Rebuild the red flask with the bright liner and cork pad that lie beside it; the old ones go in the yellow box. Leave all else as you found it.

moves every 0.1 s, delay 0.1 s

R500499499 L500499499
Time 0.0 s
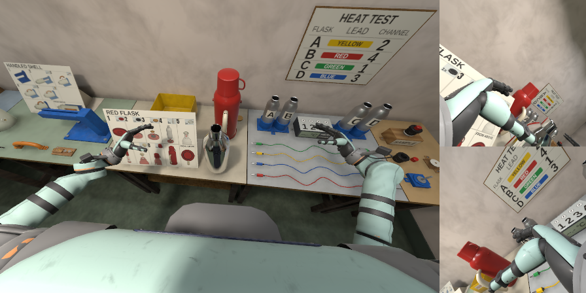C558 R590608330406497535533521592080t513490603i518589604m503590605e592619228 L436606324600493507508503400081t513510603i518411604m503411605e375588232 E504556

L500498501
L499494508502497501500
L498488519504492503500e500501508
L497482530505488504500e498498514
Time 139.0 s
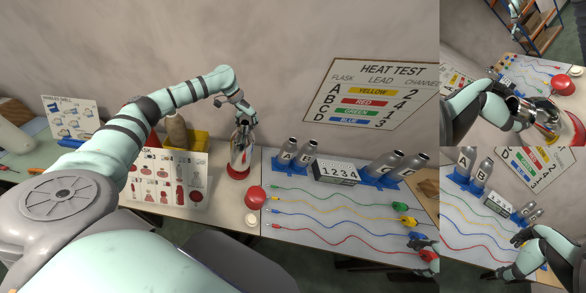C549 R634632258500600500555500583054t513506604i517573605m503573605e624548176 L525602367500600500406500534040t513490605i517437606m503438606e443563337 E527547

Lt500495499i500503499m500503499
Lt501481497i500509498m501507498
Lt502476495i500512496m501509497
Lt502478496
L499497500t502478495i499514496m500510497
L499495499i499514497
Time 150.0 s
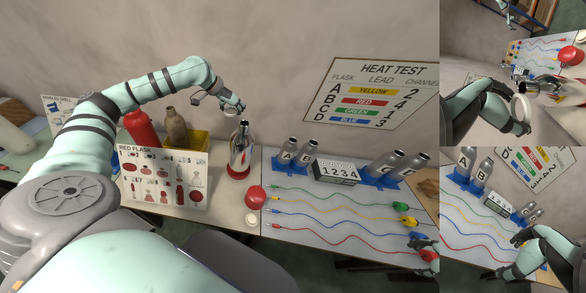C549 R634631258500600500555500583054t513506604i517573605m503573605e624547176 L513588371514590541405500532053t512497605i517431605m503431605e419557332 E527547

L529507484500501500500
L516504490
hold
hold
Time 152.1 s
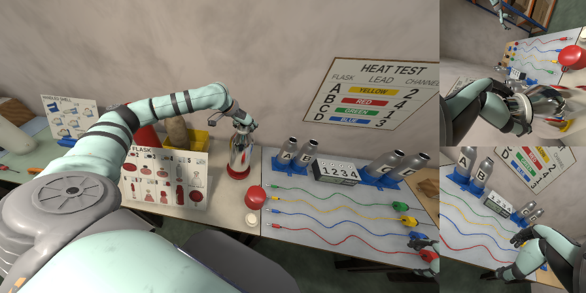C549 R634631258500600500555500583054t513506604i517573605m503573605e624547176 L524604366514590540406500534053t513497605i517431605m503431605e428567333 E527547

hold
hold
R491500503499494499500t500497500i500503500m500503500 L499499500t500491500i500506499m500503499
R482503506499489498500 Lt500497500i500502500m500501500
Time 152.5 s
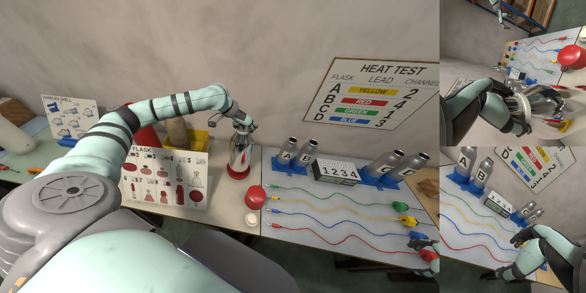C549 R634631259500600500554500584054t513506604i517573605m503573605e624547177 L524605366514590541406500534053t512497605i517431605m503431605e428568334 E527547

R476504508499485497500 L499498500t500501500i500499500m500499500
R473505509499483497500 L498496499i500498500
R471505510499482497500 L498487499t500501500i500498500m500498500
R471505509499482497500 L498477499500499500500t500502500i500498500m500497500
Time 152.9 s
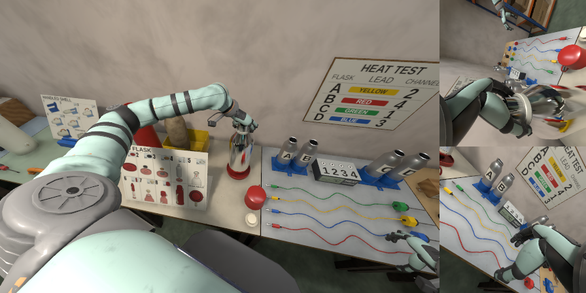C549 R623634262505600498533500594059t513503605i517575605m503575605e625553177 L523604366514590540406500534057t512499604i517429605m503430605e428567333 E527547

R471506509500482497500 L495471499499494500500t500505500i500493500m500493500
R471506509500482497500 L490469501498488500500t500509499i500487500m500487500
R471505509500483497500 L481473504497484501500t501507500
R471505510500483497500 L472478507497482501500t501502500
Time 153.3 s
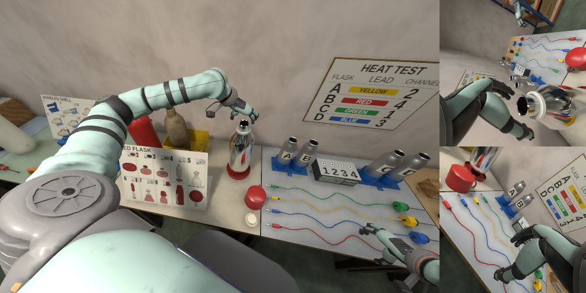C549 R611637267510599499505500600059t513503605i517575605m503575605e625561180 L520592366509591540402500522074t512506604i518418606m503419605e426560334 E527547

R470506510500482497500 L466484510497482500500
R470506509500482497500 L463490512496482500500m501499500
R471506509501482497500 L463493512496482500500
R472506509501482497500 L463494512497482500500
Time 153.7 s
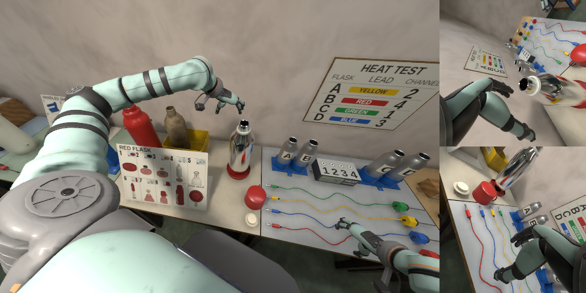C549 R598641272515599503478500597059t513503605i517575605m503575605e626569185 L505586371498593536400500493078t513506604i518415605m503415605e416553331 E527547

R472506509501483497500 L463495513497482500500
R472505509501483497500 L464497513497482499500
R472505509502482498500 L464498513497482499500
R472506509502482498500 L463497512497482499500
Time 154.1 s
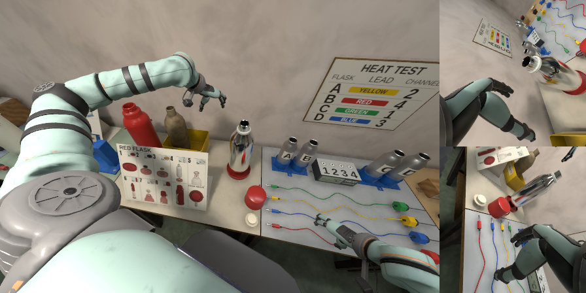C549 R586644277519598510452501588059t513503604i517575605m503575605e626576192 L489585377490595530406501466078t513506604i517415605m504415605e407548325 E527547

R472506508502482497500 L463498512497482499500
R471506508502482497500 L464498512497482499500
R472506509502483498500 L464498512497482499500
R473506509503483499500 L464499512498482499500
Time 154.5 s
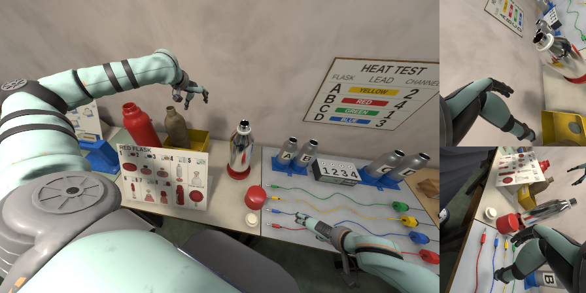C549 R573647281519597518430501571059t513503604i517575605m503575605e625582201 L472585383485597521419500441078t513506604i517415605m504415605e400544319 E527547

R473505509503482499500 L464499511498482498500
R473505508503482498500 L463499511498482498500
R472506508503482498500 L463499510498482498500
R472506508503483499500 L464499510498482498500
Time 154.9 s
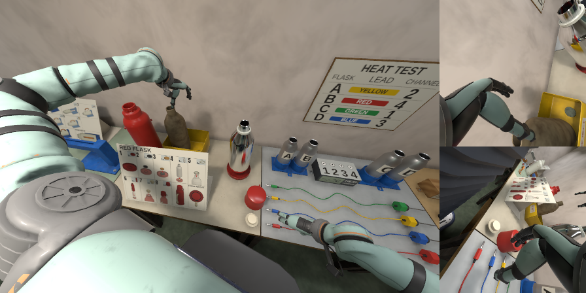C549 R561650286516595527413500549059t513503604i517575605m503575605e623586212 L456585388483598513439500421078t513506604i517415605m504415605e396540314 E527547

R473505509503483499500 L464499510499482498500
R474506509503482499500 L464499509499482498500
R474506508503482500500 L464499509499482497500
R474505508503483500500 L464499509499482497500
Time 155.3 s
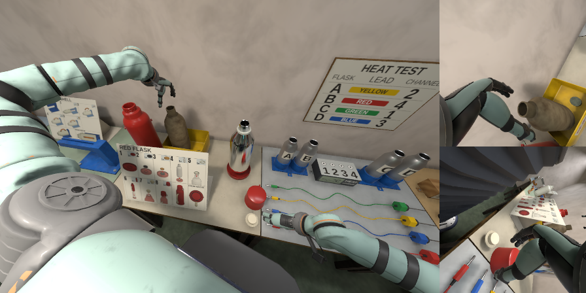C549 R549654290509593535403500523059t513503604i517575605m503575605e620589224 L440586392485599506463500407078t513506604i517415605m504415605e393538310 E527547

R474505509504482500500 L465499508500482497500
R475506508504482500500 L465500508500482498500
R479504507503485500500 L464499507500482498500
R484503505502489500500 L465499507500482497500
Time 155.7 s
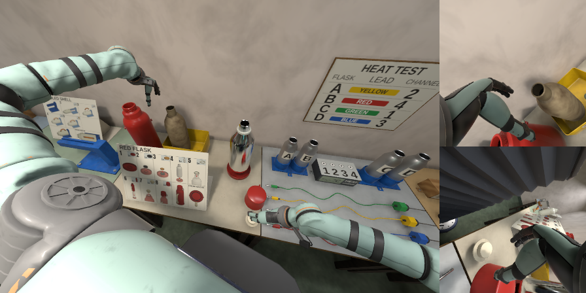C549 R537657295499591541400500497059t513503604i517575605m503575605e616588239 L424586397489599501490500400078t513506604i517415605m504415605e392536308 E527547

R491501501501494500500 L465499506500482497500
L465499506501482497500
L466499505501482498500
L466499505501482498500
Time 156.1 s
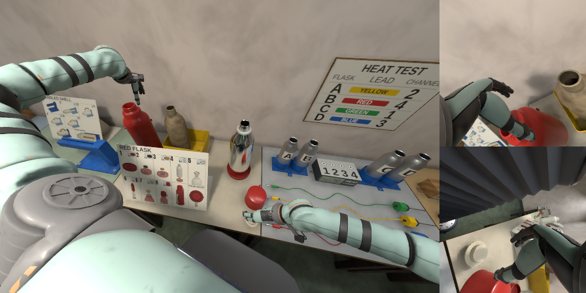C549 R534657296495591542401500489059t513503604i517575605m503575605e613586245 L408587400494600499518500402078t513506604i517415605m504415605e391536307 E527547

L466500505501482497500
L466500505502483498500
L471499503502485499500e503500505
L478499501501488499500
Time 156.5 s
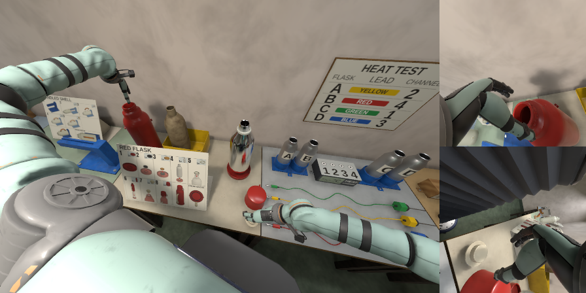C549 R534657296495591542401500489059t513503604i517575605m503575605e613586245 L392588403499600499544500410078t513506604i517415605m504415605e392538308 E527547

L488498500501493499500
hold
hold
hold
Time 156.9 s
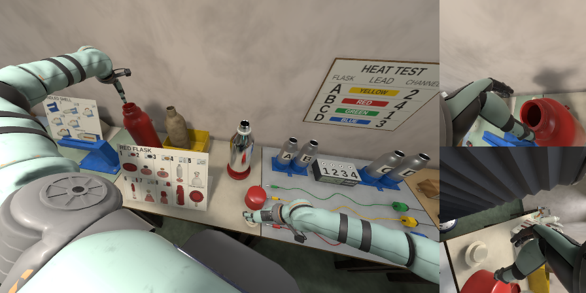C549 R534658296495591542401500489059t513503604i517575605m503575605e613586245 L388588404501600500552500414078t513506604i517415605m504415605e392538309 E527547

hold
hold
L501498498
L502497498
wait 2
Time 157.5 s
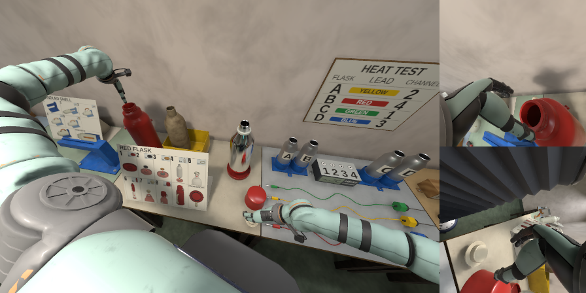C549 R534658296495591542401500489059t513503604i517575605m503575605e613586245 L388588404500600500552500414078t513506604i517415605m504415605e392538309 E527547

L501498498
hold
L501504498t500499500i500501500m500501500
L501516497
L501523497
L501523498
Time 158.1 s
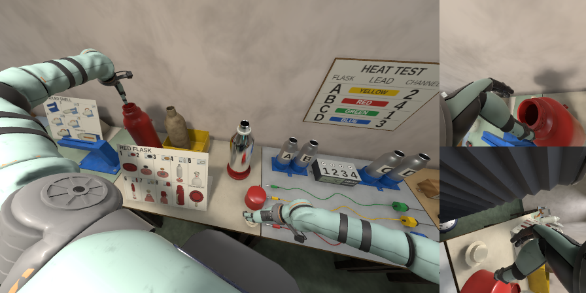C549 R534658296495591542401500489059t513503604i517575605m503575605e613586245 L388592403500600500552500414076t513505604i517416605m504416605e392539309 E527547

L501519498
L501513498
L501506498
L500501498
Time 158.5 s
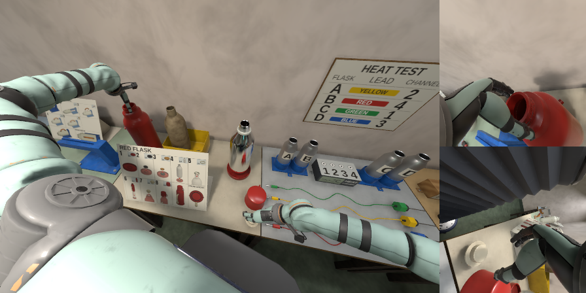C549 R534658296495591542401500489059t513503604i517575605m503575605e613586245 L389601403500600500552500414076t513505604i517416605m504416605e392542310 E527547

hold
hold
Lt500496500i500503500m500503500
Lt500494500i500505500m500505500
Lm500505500
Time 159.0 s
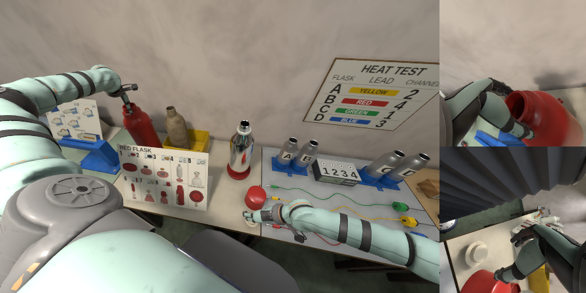C549 R534658296495591542401500489059t513503604i517575605m503575605e613586245 L388602403500600500552500414072t513503604i517419605m504418605e392542310 E527547

Lt499495500i500504500m500505500
Lt499495500i500504500m500505500
Lt500494500i500505500m500505500
Lt500495500i500505500m500505500
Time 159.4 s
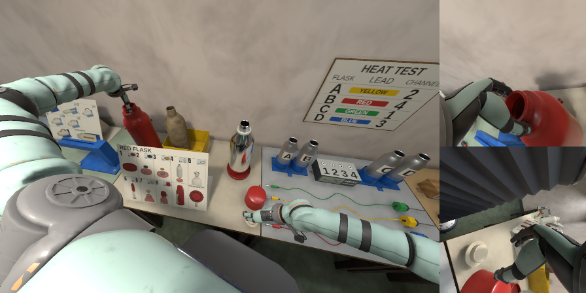C549 R534658296495591542401500489059t513503604i517575605m503575605e613586245 L388602403500600500552500414060t513496604i517424605m504424605e392542310 E527547

Lt501500500i501500500m500505500
Li500499500m500502500
Lt501481499i500511500m500505500
Lt502462492i499524497m500511498
Lt504451483i499533493m500516496
L501496498m500517496
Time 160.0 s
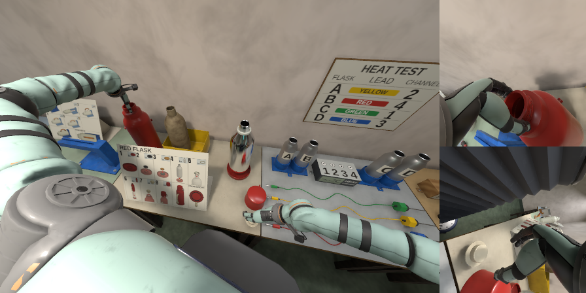C549 R534658296495591542401500489059t513503604i517575605m503575605e613586245 L388602403500600500552500414054t513493605i518426605m504427605e392542310 E527547

L501491498t504452482i499534492m500519495
L501483499
L501471498500502500500
L502461495500503500500
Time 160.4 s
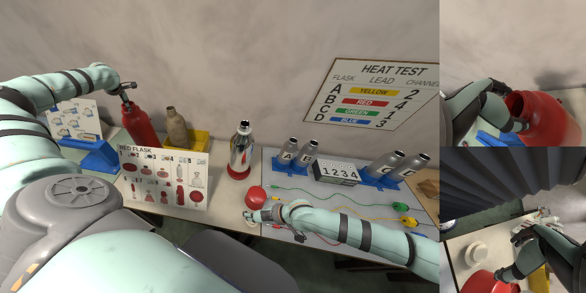C549 R534658296496591542401500489059t513503604i517575605m503575605e613586244 L389600403500600500552500414052t513492605i518427605m503428605e392541309 E527547

L503453492500504501500
L505447490501505500500
L507446486500506500500
L510447483500506500500
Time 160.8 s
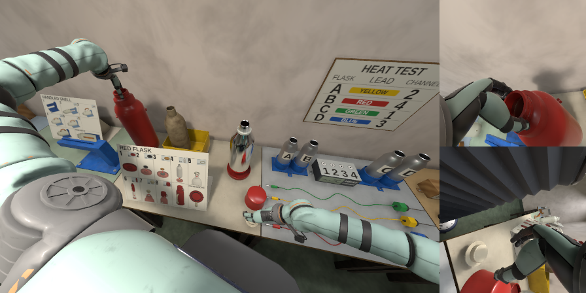C549 R534658296495591542401500489059t513503604i517575605m503575605e613586244 L390580401500600500546500411052t513492605i518427605m502428605e391534305 E527547

L514448481500506500500
L518450480500506500500
L522452478500506500500
L525454477500506500500
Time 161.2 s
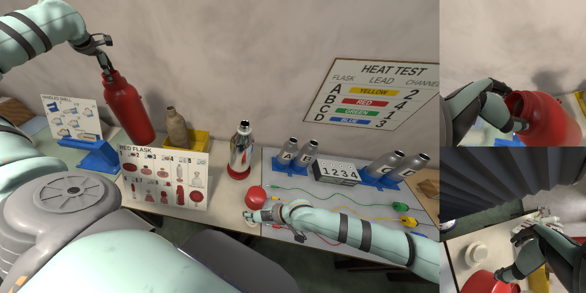C549 R534658296495591542401500489059t513503604i517575605m503575605e613586245 L395558393500600500538500407052t513492605i518427605m502428605e389527299 E527547

L529457478500506500500
L533460479500506500500
L537463480499506499500
L540465481499506499500
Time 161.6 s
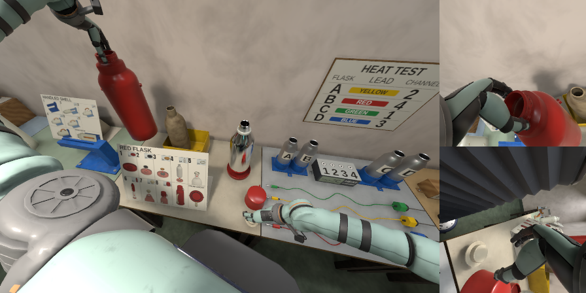C549 R534658296495591542401500489059t513503604i517575605m503575605e613586245 L408539384499600501529501404052t513492605i518427605m502428605e389524298 E527547

L543468483500506500500
L546470484500507500500
L548473486500507500500t503453482m502519496
L550475488500506500500
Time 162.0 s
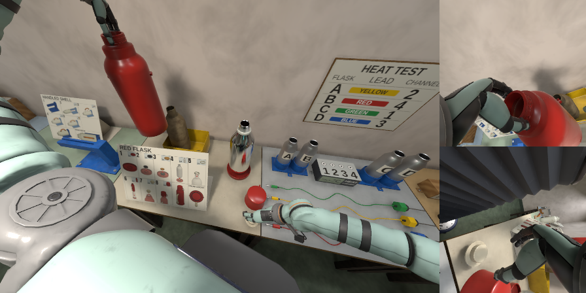C549 R534658296496591542401500489059t513503604i517575605m503575605e613586245 L426526377500600500520500402052t513492605i518427605m502428605e394526306 E527547

L551477489500506500500
L552479490500507500500
L552481491500507500500
L552483492500507500500e530482513
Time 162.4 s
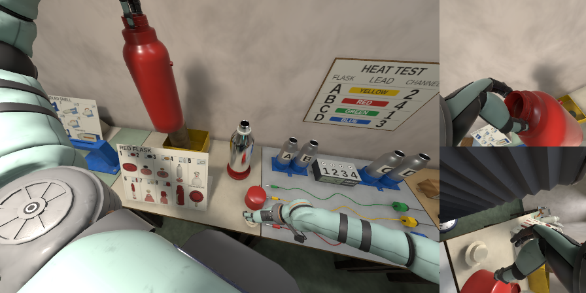C549 R534658296496591542401500489059t513503604i517575605m503575605e613586245 L448517373500600500510500401052t511492605i519427605m504427605e406522317 E527547

L552485493500507499500e531482511
L553486494501507499500e533484511
L554487495501507500500e535485510
L554488495501507500500e538488510
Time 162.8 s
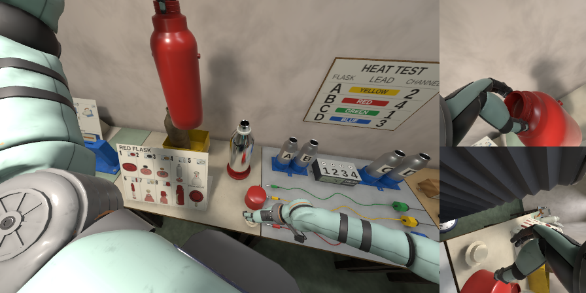C549 R533657296496591542401500489059t513503604i517575605m503575605e613586245 L471510371500600499500499400052t511492605i519427605m504427605e420514322 E527547

L553490495501507499500e540493510
L553492496500507499500
L554493495500508499500t507453482
L553494494501508499500
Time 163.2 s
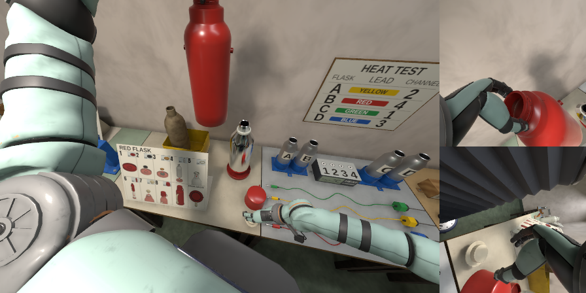C549 R533658296495591542401500489059t513503604i517575605m503575605e613586245 L495507369500600499489499401052t511492605i519427605m504427605e438509326 E527547

L550496494501507500500
L546497493501507500500
L536498492501506499500
L525499493501504499500e524506500
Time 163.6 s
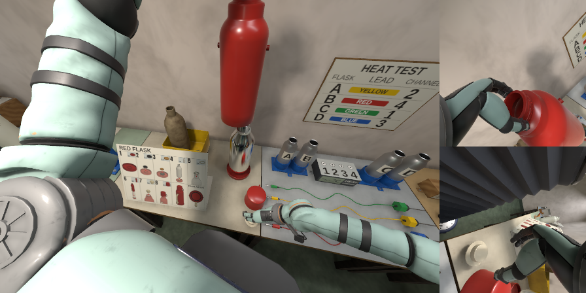C549 R533658296495591542401500489059t513503604i517575605m503575605e612586245 L517505367499600499478499403052t512492605i519427605m504427605e457507326 E527547

L512499495e513505500
hold
hold
L498498499
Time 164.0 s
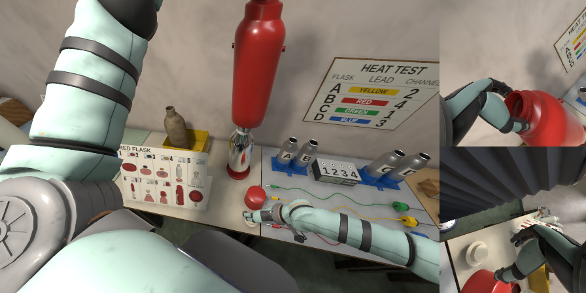C549 R533658296495591542401500489059t513503604i517575605m503575605e612586245 L525506366499600500474500403052t512492605i519427605m504427605e462507325 E527547

L498500499
L495511500
L492523501
L493531501500498499500
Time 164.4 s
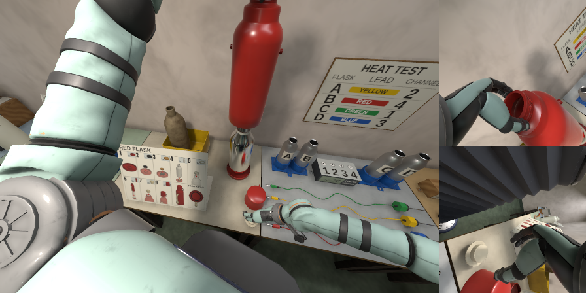C549 R533657296495591542401500489059t513503604i517575605m503575605e612586245 L524508366500600500474500403052t512492605i519427605m504427605e461509327 E527547

L495534500500496499500
L497532499500496500500
L499528498500496500500
L501525497500496500500
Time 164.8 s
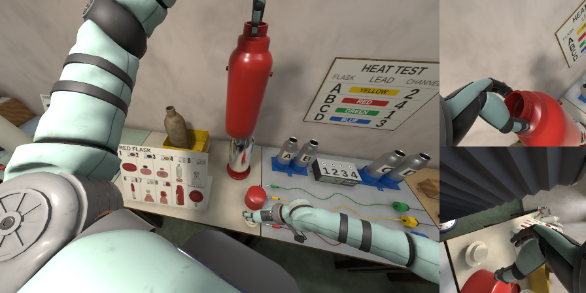C549 R533657296495591542401500489059t513503604i517575605m503575605e613586244 L522523367500600500479500402052t512492605i519427605m504427605e453517331 E527547

L501525497500496500500e498515506
L501525498500496500500
L501526499499497500500
L500528499500496500500
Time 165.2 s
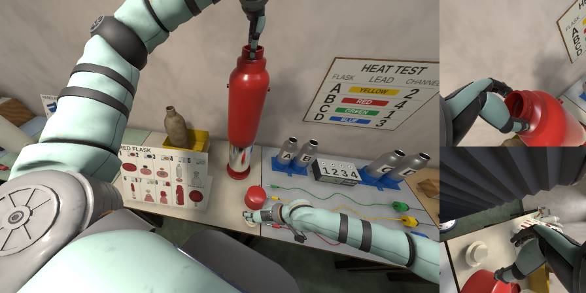C549 R533657296495591542401500489059t513503604i517575605m503575605e612586245 L522536367500600501485501401052t512492605i519427605m504427605e451523334 E527547

L500530498500495500500
L501533498500495500500
L501537498500495500500
L501538498500495500500e500521505
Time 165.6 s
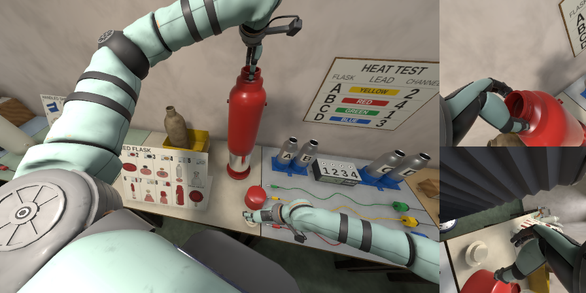C549 R533657296495591542401500489059t513503604i517575605m503575605e613586244 L523551366500600500492500400052t512492605i519427605m504427605e449528335 E527547

L501538498500494500500t506453482e503523505
L502538498500494500500
L502538498500495500500
L500538498500495500500
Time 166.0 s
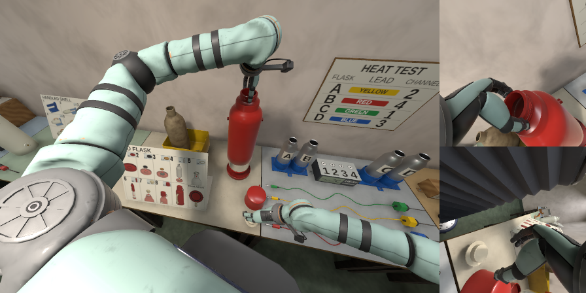C549 R533658296495591542401500489059t513503604i517575605m503575605e612586245 L524569366500600500501500400052t513492605i519427605m504428605e450538337 E527547

L500537497500495500500
L500533498501495500500
L499528499501496500500
L499520498500498500500
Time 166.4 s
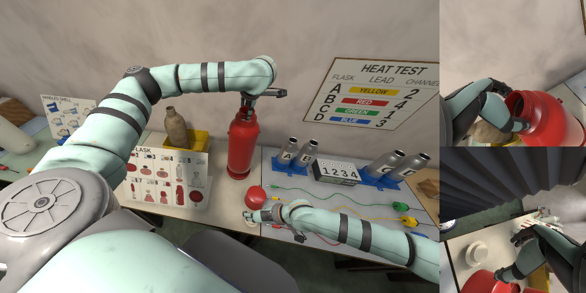C549 R533658296495591542401500489059t513503604i517575605m503575605e612586244 L524585366500600500507500400052t514492605i519427605m504428605e451546338 E527547

L500514498500499500500
L500511499
L499509499
L499504499
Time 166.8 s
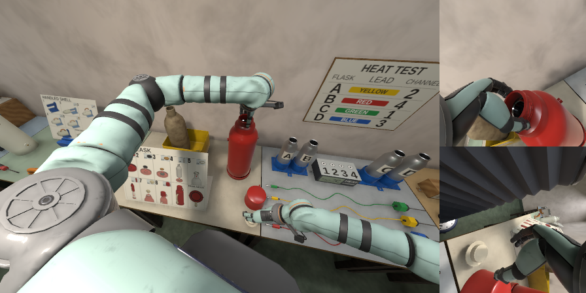C549 R533658296495591542401500489059t513503604i517575605m503575605e612586244 L524594366500600500511500401052t514492605i518427605m504428605e451550338 E527547

hold
L500498498
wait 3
L499498499
L498498499
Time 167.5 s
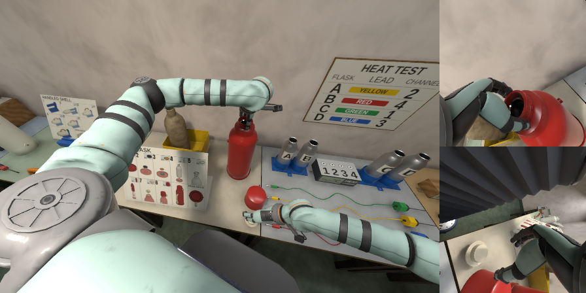C549 R533658296495591542401500489059t513503604i517575605m503575605e612586245 L524597366500600500511500401052t514492605i518427605m504428605e451551338 E527547

hold
hold
hold
L500500499
L500503499500502500500
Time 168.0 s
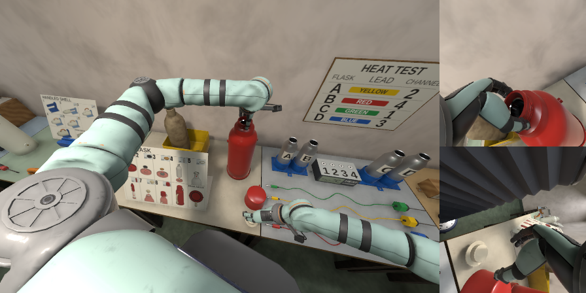C549 R533658296495591542401500489059t513503604i517575605m503575605e612586245 L524597366500600500511500401052t514492605i518427605m504428605e451551338 E527547

L499502498500512500500
L499501498500525500500
R499499500 L499501499500538500500
L499501500500547500500t502453482
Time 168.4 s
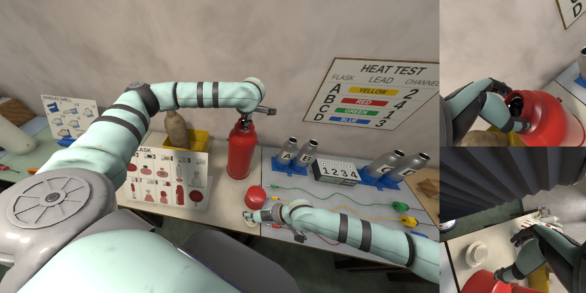C549 R533658296495591542401500489059t513503604i517575605m503575605e612586245 L524598366500600500484500401052t515492605i518427605m504428605e446554338 E527547

L499501499500552499500
L499500499500553499500
L500500499500552500500
L500500499500552500500
